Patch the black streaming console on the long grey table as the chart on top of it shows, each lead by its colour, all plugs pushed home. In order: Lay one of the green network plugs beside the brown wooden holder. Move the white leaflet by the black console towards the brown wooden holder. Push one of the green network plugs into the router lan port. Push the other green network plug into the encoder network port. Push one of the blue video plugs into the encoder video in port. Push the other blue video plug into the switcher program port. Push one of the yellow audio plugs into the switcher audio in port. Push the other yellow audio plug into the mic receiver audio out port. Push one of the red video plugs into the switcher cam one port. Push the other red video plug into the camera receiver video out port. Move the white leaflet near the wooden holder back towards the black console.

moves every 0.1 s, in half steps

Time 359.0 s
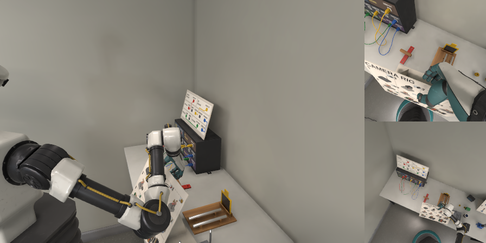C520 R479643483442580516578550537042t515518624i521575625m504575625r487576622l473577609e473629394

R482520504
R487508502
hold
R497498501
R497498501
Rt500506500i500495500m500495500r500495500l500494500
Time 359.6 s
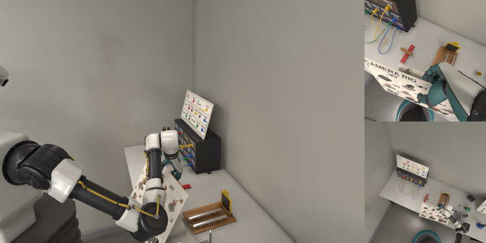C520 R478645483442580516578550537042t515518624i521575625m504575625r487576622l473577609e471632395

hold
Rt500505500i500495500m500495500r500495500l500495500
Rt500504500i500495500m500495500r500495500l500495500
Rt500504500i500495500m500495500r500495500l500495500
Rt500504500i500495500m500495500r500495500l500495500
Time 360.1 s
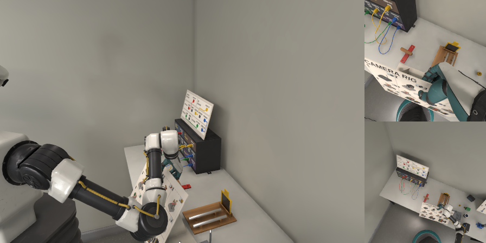C520 R477645483442580516578550537025t515526624i521566625m504566625r487567622l472568609e471632395

Rt500504500i500495500m500495500r500495500l500495500
Rt500504500i500495500m500495500r500495500l500495500
Rt500504500i500495500m500494500r500495500l500495500
Rt500504500i500495500m500494500r500494500l500495500
Rt500504500i500495500m500494500r500494500l500495500
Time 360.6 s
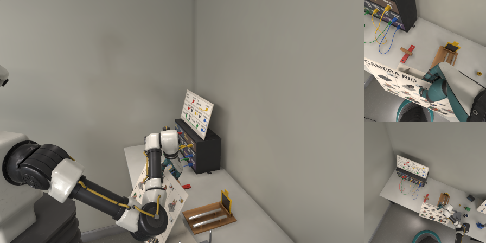C520 R477645483442580516578550537010t515532624i521558626m504558626r487558622l472559609e471632395

Rt500504500i500494500m500494500r500494500l500495500
Rt500505500i500494500m500494500r500494500l500495500
Rt500505500i500495500m500499499l500496500
Rt500505500
Rt500505498i500496498m500497498r500498499l501495500
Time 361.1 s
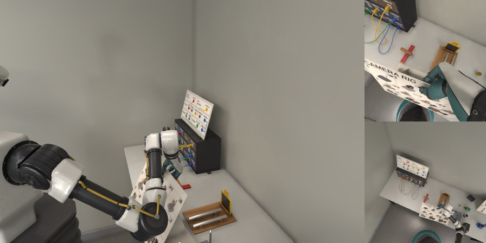C520 R478645483442580516578550537001t515537625i521552626m504554625r487553623l472553609e471632395

Rt501515494i499490496m500493498r501496498
Rt503525488i499485493m501491497r501495498
Rt503527487i499485493
Rt503527488i498485493m501492497
R496490500
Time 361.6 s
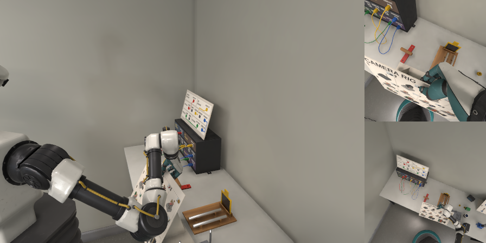C520 R477645483442580515578550537000t517538624i527550625m505550625r488550621l473550609e470632395

R494482499
R492472498
R492464498
R490456497
R488450496t502529487i493486493l500499500
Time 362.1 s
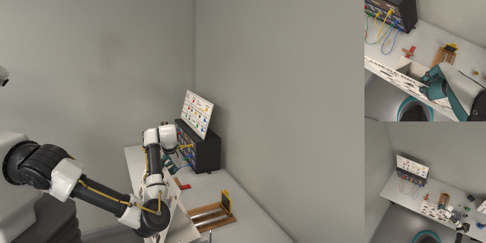C520 R476638482442580516579550537000t516537624i526549625m505550625r488551622l473549609e473629396

R487452495
R489458494
R490468497t505528487i502487494m500492495
R494478499
R496486500
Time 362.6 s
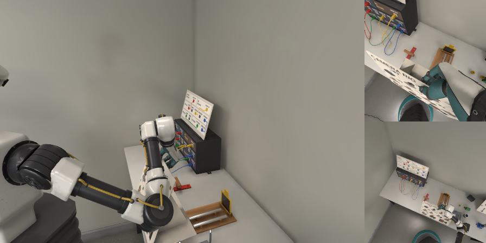C520 R474630481442580516579550537000t517538624i524550625m505550625r488549621l473548609e475625397

Rt502528487i496485493m499493496r500498499
hold
R497496501
Rt501528487i493486493r501495498 B500501500
B502510500
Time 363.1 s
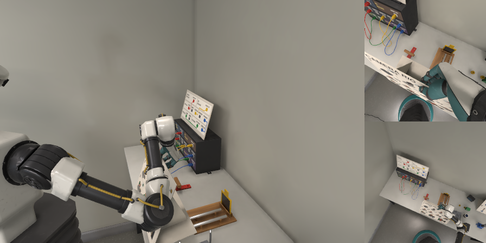C520 R474630481442580516578550537000t516538624i521551625m503550625r487549621l473549609e475625397

B504524501
Rt503528487i501487494 B506537501
B506540501
Ri503486494m502494497r500501500 B506534501
B503519501
